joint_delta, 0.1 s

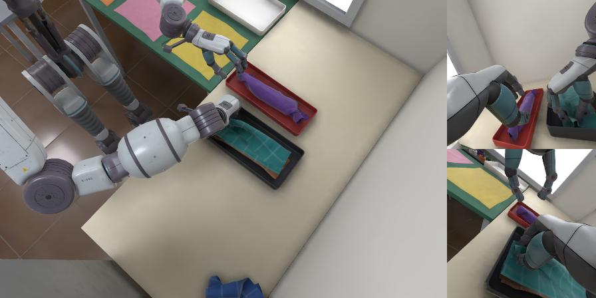R joints 47 15 -70 93 61 -60 -30, 484 215 36, -1 2 -100, -4 100 2, 13, tips 21 43 153, 30 76 155, 6 77 154. L joints -26 55 -17 136 -43 -60 104, 418 329 135, 59 0 -81, -73 -41 -54, 44, tips 22 -26 153, 30 -90 155, 6 -91 154. Torso joints 569. Base. Camera 784 -165 1047, -21 27 -94, 78 63 0

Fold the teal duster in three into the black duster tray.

R499498499497499502500487t501513496i500491497m500496498 Lt500500500i500500500m500500500 B500500500
